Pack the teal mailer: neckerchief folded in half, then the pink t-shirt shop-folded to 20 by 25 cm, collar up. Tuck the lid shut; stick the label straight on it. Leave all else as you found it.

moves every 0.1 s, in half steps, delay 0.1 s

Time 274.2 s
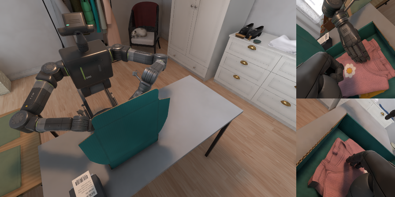C545 R438690366505600503583494555096t515488623i521606624m504606626r487607622l472604602e341649357 L479659380500600500573500569043t515517621i520458564m505460564r490463559l479462554e519630466

R500510502502500500500
hold
R498502502
hold
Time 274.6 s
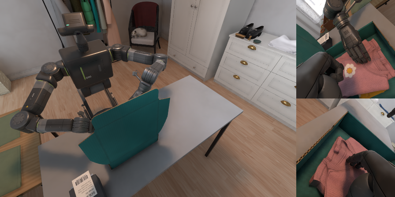C545 R438692366505600504583494555096t515488623i521606624m504607626r487607622l472604602e341650357 L479659380500600500573500569043t515517621i520458564m505460564r490463559l479462554e519630466

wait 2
R502498502
R503498504
R505498507m499500499
R505498507
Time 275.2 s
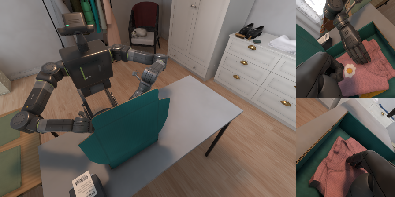C545 R439692366505600504583494555096t515488623i521606624m504606625r487607622l472604602e342650357 L479659380500600500573500569043t515517621i520458564m505460564r490463559l479462554e519630466

R507498507
R507498507498500500500
R507498507m501500500
R507498507
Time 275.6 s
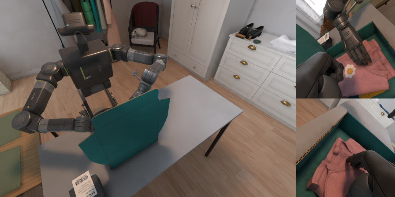C545 R440692367505600503583494555096t515488623i521606624m503606625r487607622l472604602e343650357 L479659380500600500573500569043t515517621i520458564m505460564r490463559l479462554e519630466

R507498507e508494497
R507498507
R507496507
R507496507
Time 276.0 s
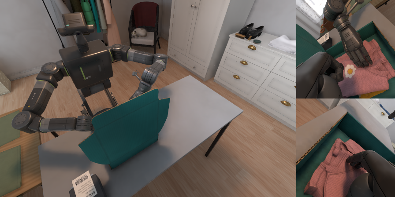C545 R442692368505600503583494555096t515488623i521606624m504606625r487607622l472604602e344649357 L479659380500600500573500569043t515517621i520458564m505460564r490463559l479462554e519630466

R507498505
R505498505
R505498505
R505498507
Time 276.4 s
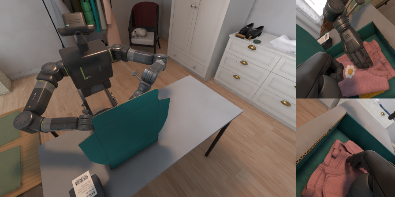C545 R443692369505600503583494555096t515488623i521606624m504606625r487607622l472604602e346650357 L479659380500600500573500569043t515517621i520458564m505460564r490463559l479462554e519630466

hold
hold
hold
hold
hold
Rm500500501
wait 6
Rt500501500
Rt500502500
hold
Rt500503500
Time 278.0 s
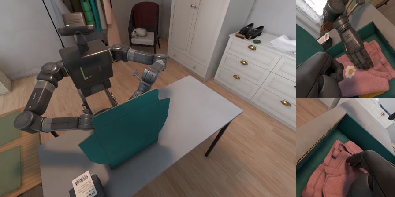C545 R444692370505600503583494555096t515491623i521606624m504606626r487607622l472604602e346650357 L479659380500600500573500569043t515517621i520458564m505460564r490463559l479462554e519630466

Rt500503500
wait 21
R502498502
R503498504
R505498505500502500500t501501500
R505498507
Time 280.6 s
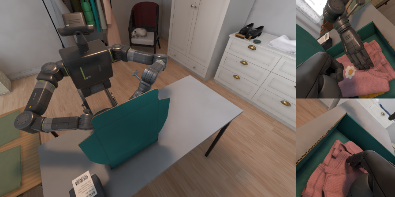C545 R445692370505600503583494555096t516491623i521606624m504606626r487607622l472604602e347650357 L479659380500600500573500569043t515517621i520458564m505460564r490463559l479462554e519630466

R503498506t501501501
R503498504
Rt500501501
hold
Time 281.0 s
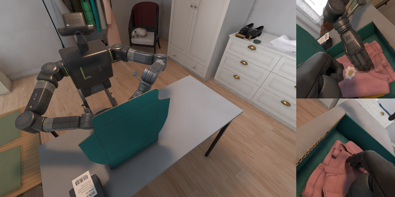C545 R446692371505600503584494554096t516492623i521606624m504606626r487607622l472604602e348650357 L479659380500600500573500569043t515517621i520458564m505460564r490463559l479462554e519630466

Rt499500500
hold
Rt499500500
R500496502
R500488502
R498476502
R498466502t500498500
